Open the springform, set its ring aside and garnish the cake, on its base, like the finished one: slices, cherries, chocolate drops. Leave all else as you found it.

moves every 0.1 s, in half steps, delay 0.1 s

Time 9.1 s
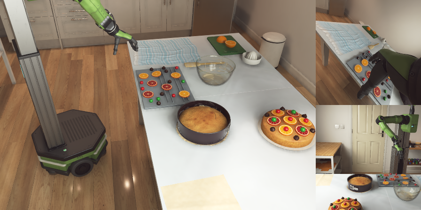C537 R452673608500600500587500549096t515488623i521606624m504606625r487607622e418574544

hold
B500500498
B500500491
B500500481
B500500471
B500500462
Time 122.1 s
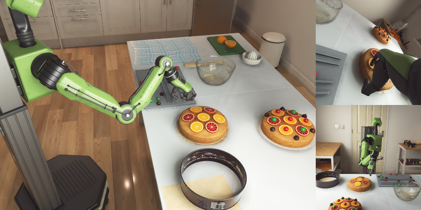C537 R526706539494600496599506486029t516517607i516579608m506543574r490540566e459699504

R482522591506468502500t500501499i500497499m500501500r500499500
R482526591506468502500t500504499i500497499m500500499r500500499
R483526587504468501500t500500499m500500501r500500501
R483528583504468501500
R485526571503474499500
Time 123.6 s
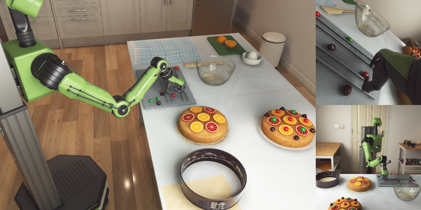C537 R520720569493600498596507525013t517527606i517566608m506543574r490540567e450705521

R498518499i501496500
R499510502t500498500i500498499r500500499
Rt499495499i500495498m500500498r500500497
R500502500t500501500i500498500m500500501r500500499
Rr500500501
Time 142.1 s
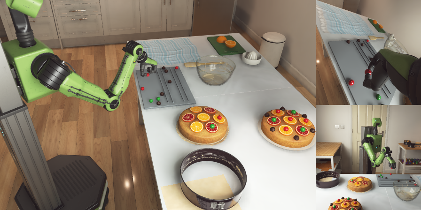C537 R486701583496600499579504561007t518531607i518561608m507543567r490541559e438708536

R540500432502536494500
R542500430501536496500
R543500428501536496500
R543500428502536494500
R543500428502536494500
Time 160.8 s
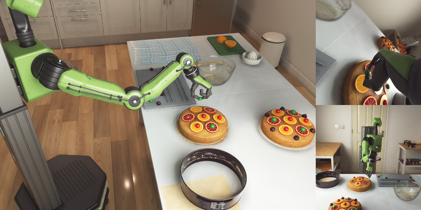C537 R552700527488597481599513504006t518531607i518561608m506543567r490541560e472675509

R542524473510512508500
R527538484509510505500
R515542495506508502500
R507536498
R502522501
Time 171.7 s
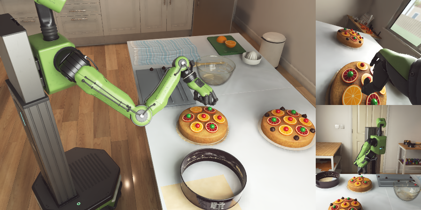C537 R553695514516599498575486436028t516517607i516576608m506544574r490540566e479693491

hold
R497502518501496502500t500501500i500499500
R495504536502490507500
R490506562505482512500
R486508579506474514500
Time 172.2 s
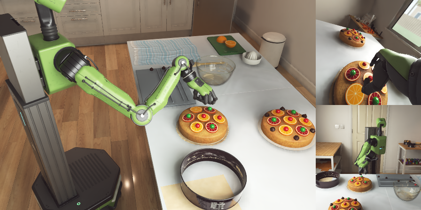C537 R552696519513599500579490439027t516518607i516575608m506544574r490540566e479694496

R485510592505470516500
R486510594504468516500
R485510596504466514500
R484510595503466511500
R484510595503466509500
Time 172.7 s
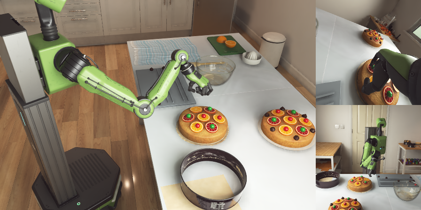C537 R547699542499600506593503464026t516518607i516575608m506544574r490540566e480696514

R484510593504464507500
R484510593502464507500
R484510593502464507500
R484508593503464505500
R484508593501464502500
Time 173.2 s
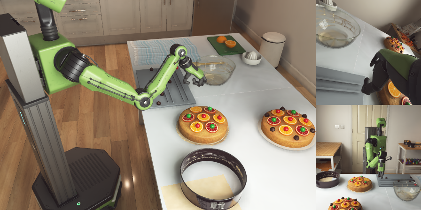C537 R543701566490599506599510495026t516518607i516575608m506544574r490540566e477696531

R482510593501464502500
R482510595501464502500
R482510595502464501500
R482510595501464498500
R482510593501464496500
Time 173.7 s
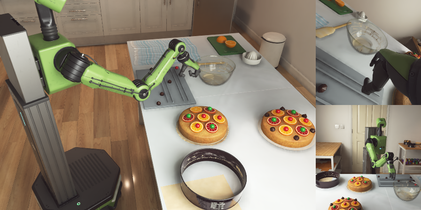C537 R538704590487599502595512527026t516518607i516575608m506544574r490540566e473694546

R482508595501464496500
R482510595501464496500
R481510597500464494500
R479514598500464492500
R477516602502466492500
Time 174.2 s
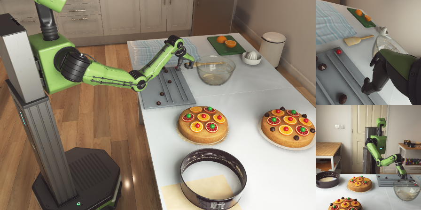C537 R534707614491600498582509557026t516518607i516575608m506544574r490540566e469688559

R479520604502470494500
R479526604501474496500
R480528592501480496500
R486528575501486498500
R491520551501492498500
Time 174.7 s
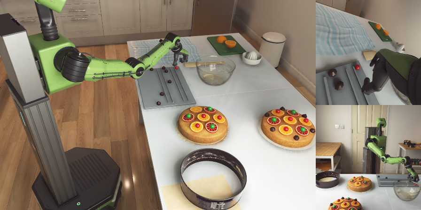C537 R529713640495600497566506575026t516518607i516575608m506544574r490540566e467673571

R493512529
R498508512
R499504504500500500500
R499502502
hold
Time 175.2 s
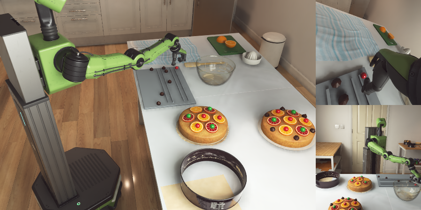C537 R528716645496600497564506577026t516518607i516575608m506544574r490540566e467668573

hold
hold
R498516499500498500500t501508500i501491500
R496532499498498499500t502512500i502488500
R496536499i502488500
R498526499i501495500
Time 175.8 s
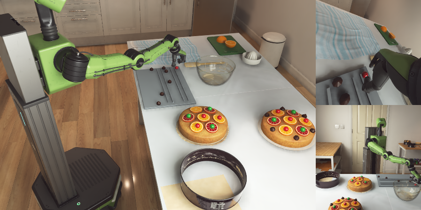C537 R527720645496600496563506577013t517527607i518566608m506544574r490540566e467669573

R501518498t500503500i500497500
R501512498t499495499i500498499
Rt499496499i500495499m500500498r500500497
Rt500498499m500500497
Rm500500497r500500497
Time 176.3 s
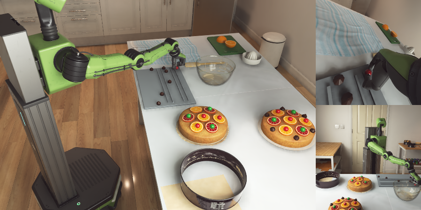C537 R527723645496600496563506577010t517527606i518559607m506544573r490540565e467669573

Rt500502500i500497499m500500497r500500497
Rm500500497r500500497
Ri501496499m500500497
Rt500502499m500500497r500501498
hold
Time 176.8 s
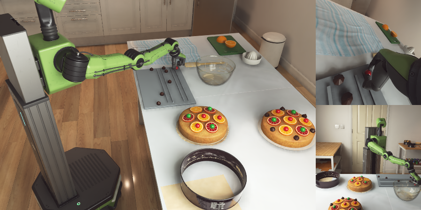C537 R527723645496600496563506577009t517528606i518559608m507544568r490540560e467669573

R500500500
R500484500
R500460500
R502428494502502501500
R501410484501506502500
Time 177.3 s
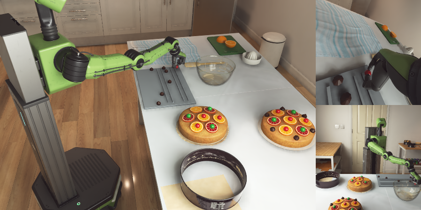C537 R528718645496600496563506577008t517528606i519559608m507544566r490541559e467670573

R505414456501514504500
R509432428502522507500
R515462402501528509500
R517484390500532508500
R518498384498534508500
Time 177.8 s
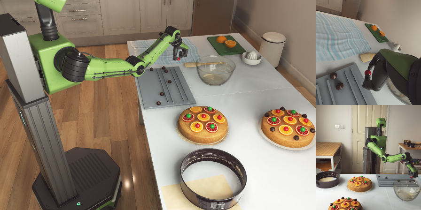C537 R530701629491600499575508565008t517528606i519559608m507544566r490541559e468681565

R517502384498534508500
R517502384496536505500
R518502384497536503500
R519502382496536501500
R518500384494534500500
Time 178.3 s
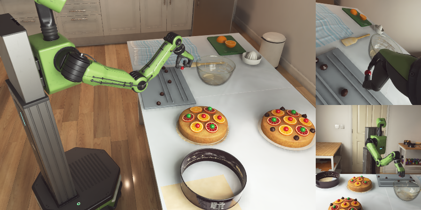C537 R533700599487599502591512539008t517528606i519559608m507544566r490541559e472693549

R517500384494534498500
R517500384492536498500
R515502383493536496500
R517500384492534493500
R516500386492532491500
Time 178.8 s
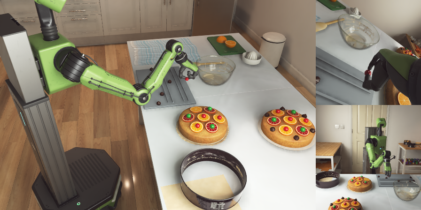C537 R538701570490599501599510508008t517528606i519559608m507544566r490541559e476699530

R514500385490532491500
R514500385491532489500
R514500385489532488500
R513500387488528486500
R512504391486524485500
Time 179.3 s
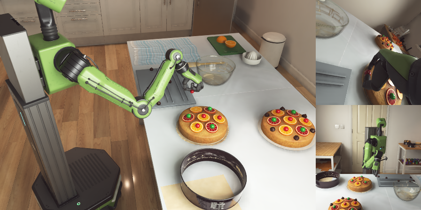C537 R542701540499600494598500479008t517528606i519559608m507544566r490541559e477700507

R509520409488518486500
R506540433491512489500
R502546465494504494500
R502538488
R501522498
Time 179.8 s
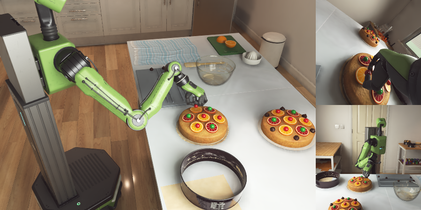C537 R544708522507599485594488468008t517528606i519559608m507544566r490541559e472702492

hold
hold
hold
Rt500501500i500498499
R499498502t500501500i500500501
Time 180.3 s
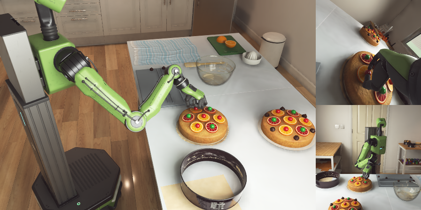C537 R544710522507599485594488468008t517528607i519559608m507544566r490541559e472702492

R499496502t500498500i500502500
R500492500t500496501i500503500
R500478500t500495500i500504500
R498464508t497490500i498514499m500500504r500499503
R490460534505494506500t499492500i498514499m500500506r500499505
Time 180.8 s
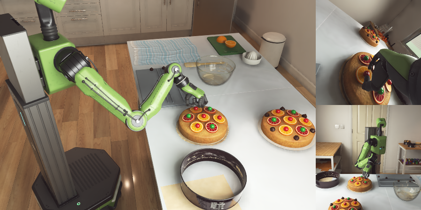C537 R544705523507599485594488468017t517522607i518565608m507544567r490541560e473701493

R483468564507486512500t499496499m500500506r500499505
R476484585506476514500m500500504
R473500594506470514500r500500502
R470506598506468514500
R472506598507466512500
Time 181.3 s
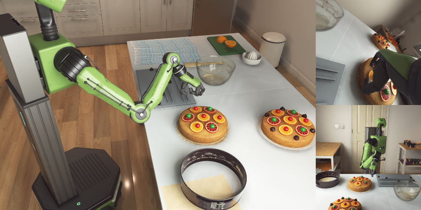C537 R537702544498600491599501488026t516518606i517576608m507543574r490540565e475702511

R472506598505466512500m500500501
R472508598505466512500
R471506596505466512500
R471508596505466510500
R471506596504466507500
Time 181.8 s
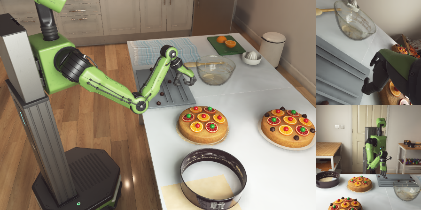C537 R530704568490599493597511519026t516518606i517576608m507543574r490540566e472703531

R471506596505464506500
R471506596505464504500
R471506596506466502500
R471506596504464501500
R471506596504464499500
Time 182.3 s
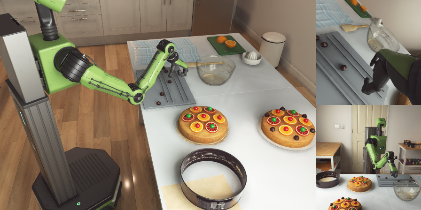C537 R523706593489599493586513550026t516518606i517576608m507543574r490540566e466701547

R469506595504464499500
R468506597505466497500
R468508599505464497500
R468510599504464495500
R467514601504466495500
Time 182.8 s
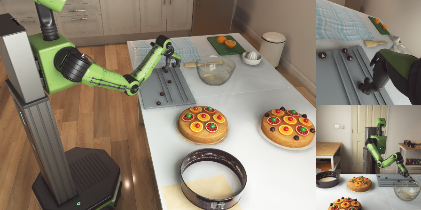C537 R515708618493600493565510575026t516518606i517576608m507543574r490540566e459697561

R467520603503470497500
R467526601502474499500
R470528591502478499500
R475526570502484499500
R484520547502490499500
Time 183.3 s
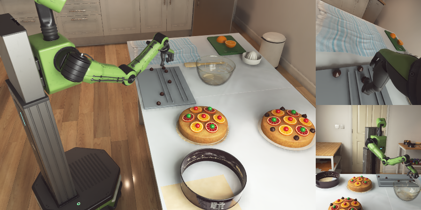C537 R508714642496600493547507588026t516518606i517576608m507543574r490540566e454689572

R492512525
R497506510500498500500
hold
hold
hold
R500516500t502508500i501492500
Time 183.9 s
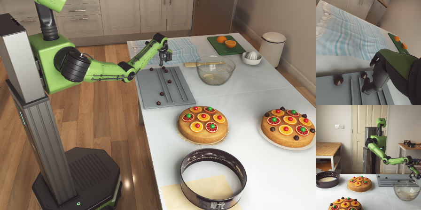C537 R507716645497600494545507589026t516518606i517576608m507543574r490540566e454687573

R501532498t502511500i501488500
R501538498i501488500
R501528498t500506500i500495500
R500516500t500503500i500497500
R500510500t499497500
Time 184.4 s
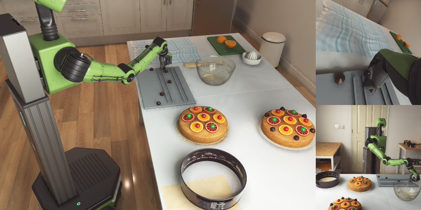C537 R507722645497600493545507589009t517530606i518563608m507543574r490540566e453690572

Rt500496499i501496499m500500497r500500498
Rr500500497
Rt500501500m500500497
Rm500500497r500500497
R500500500t500502500i500497500m500500497r500500497
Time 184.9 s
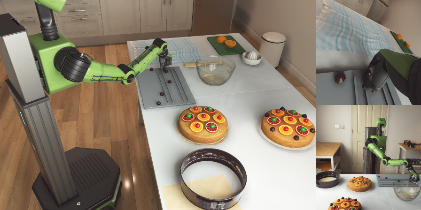C537 R507723645497600494545507589010t517527606i519560607m507543571r490540563e453690572

Ri500495499m500500497
Rm500500497r500501498
hold
R500500500t500502499r500501499
R500484500
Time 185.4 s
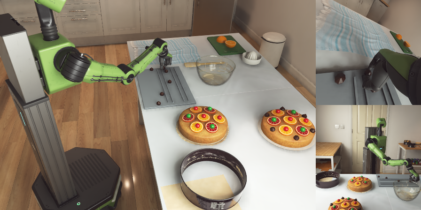C537 R507723645497600494545507589010t517527606i518560608m507544567r490541559e453690572

R501462498502502501500
R503432497
R506414487500504500500
R519412466496508501500
R533430441493514504500
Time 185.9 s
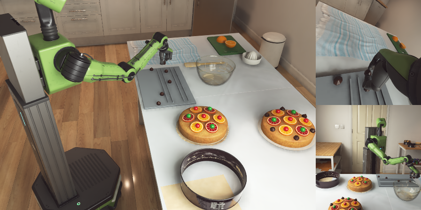C537 R508709643496600494547507588009t517528607i518560608m507544567r490541559e456685573

R545456420491520503500
R549480408491524503500
R552496405491524503500
R552500403489524503500
R554500404489524503500
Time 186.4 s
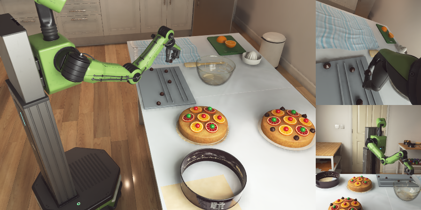C537 R519701621492599487562515577009t517528607i518560608m507544567r490541559e465687564

R553500401489526501500
R553500401489526501500
R553500401489526501500
R554500404489526501500
R555500402489526501500
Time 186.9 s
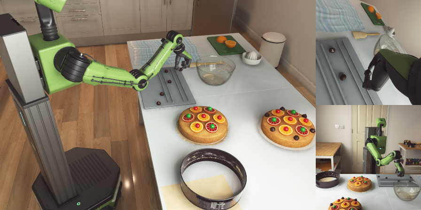C537 R533701596487597481578522558009t517528607i518560608m507544567r490541559e474688551

R553500401490526499500
R553500401490526499500
R553500401490526499500
R553500401492526500500
R551500401492528500500
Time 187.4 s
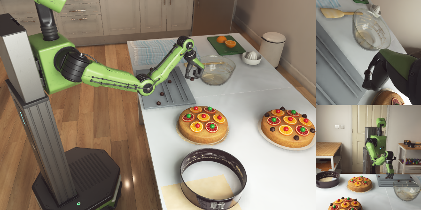C537 R546701571482595476589526536009t517528607i518560608m507544567r490541559e483685537

R551500401494528500500
R551500401494528498500
R551500401494528498500
R551500401496528501500
R553500401499528502500
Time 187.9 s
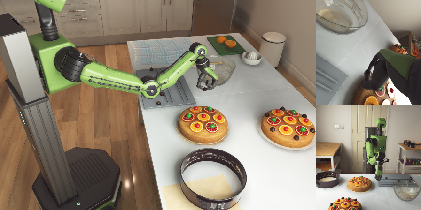C537 R560701545476594477595528511009t517528607i518560608m507544567r490541559e489678525

R553500401501530502500
R550502404505530504500
R542510417509528505500
R532522437510524503500
R520542462508518502500
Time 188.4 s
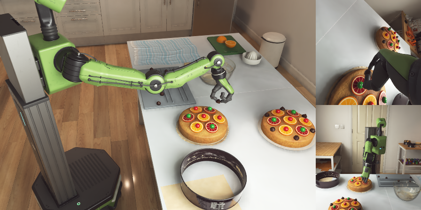C537 R572702522467594489594532488009t517528607i518560608m507544567r490541559e495663516

R512556483504512501500
R504552495502506501500
R502540499500504500500
R501520502
hold
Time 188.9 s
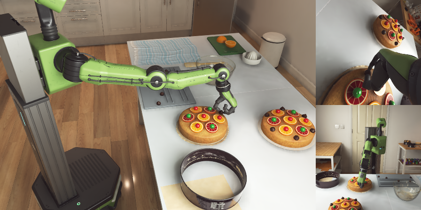C537 R574714518465593495592534481009t517528607i518560608m507544567r490541559e495661516

R500502500500500500500
R500502500
Rt499501499i501495497m500501500
Ri501496498
R500500500t500501500i500499500m499500500
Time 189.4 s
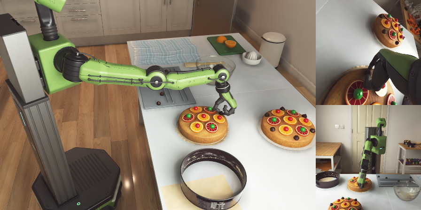C537 R574714518465594495592533481010t517528606i518560608m507544566r490541559e495661516

R500498500t500499500i500501500m500499500
R500496500t500498500i500502500
R500492500t500496500i500504499
R500476500500498500500t500493501i499510499m500500502r500500501
R499460504498494499500t499489503i498516499m500500504r500499504
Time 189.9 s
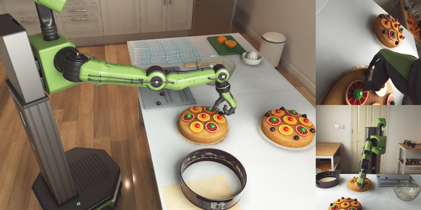C537 R573713518465593495592534481014t517525606i518563608m507543567r490541559e495661516

R493446515495490496500t498492501m500500506r500499505
R484444531489484495500t499496499i499507500m500500505r500499505
R471462554488476492500
R458486575488472492500m500500502r500500502
R447502591492470493500
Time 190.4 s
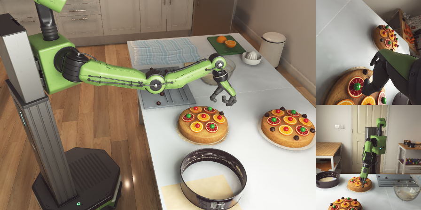C537 R570702526471594483596528492030t516516607i516578608m507543573r490540565e492672518

R444506596496468493500
R444506600500470494500
R444506600504470495500
R446506601506472495500
R444508600507472498500
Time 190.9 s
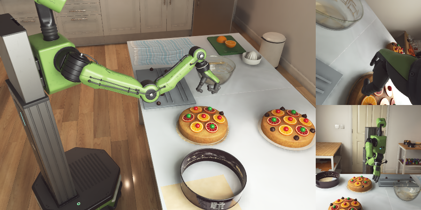C537 R556703550484595475596521518030t516516607i516578608m507543574r490540566e484687527

R444506600509472499500
R446506601509472497500
R446506601511474497500
R444506600511474497500
R444506600513474498500
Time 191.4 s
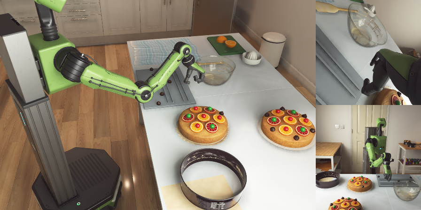C537 R542705576492598480589516543030t516516607i516578608m507543574r490540566e475695540

R444508600513474498500
R444508600513476498500
R445506598515476498500
R443508598515476498500
R443510598515476498500
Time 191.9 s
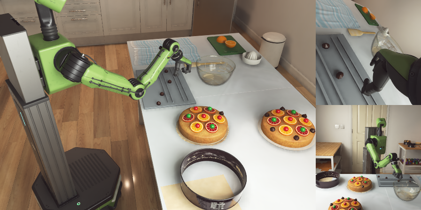C537 R528707601498600491577508563030t516516607i516578608m507543574r490540566e465698553

R445514598513476500500
R447518597511476499500
R449524593509474499500
R451530585504474499500
R461526567502480501500
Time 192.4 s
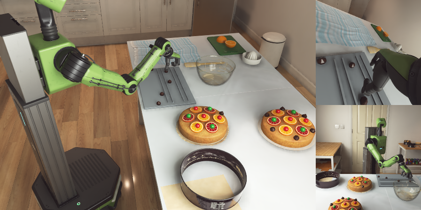C537 R515712626500600499561501579030t516516607i516578608m507543574r490540566e454698564

R473520548502486501500
R486512525501492498500
R493508508
hold
hold
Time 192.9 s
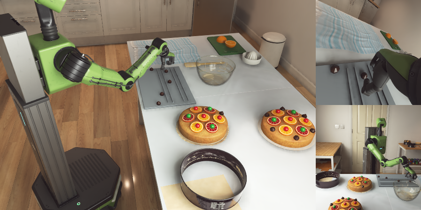C537 R510716635500600500553500585030t516516607i516578608m507543574r490540566e452697567

hold
R500514500t501508500i501492500
R502528501500502500500t501512499i501488500
R502534499i501488500
R502528499t501507500i500495500
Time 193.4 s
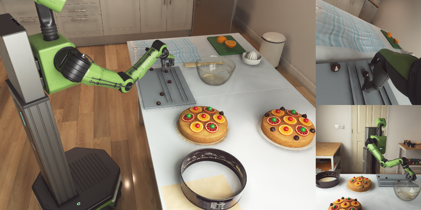C537 R510720635500600500554500584014t516526606i517567608m507543574r490540566e451699566

R501520498t501504500i501495500
R500510500t501503500
Rt500495499
Rt500497499i501496498m500500497r500500497
Rt500500499
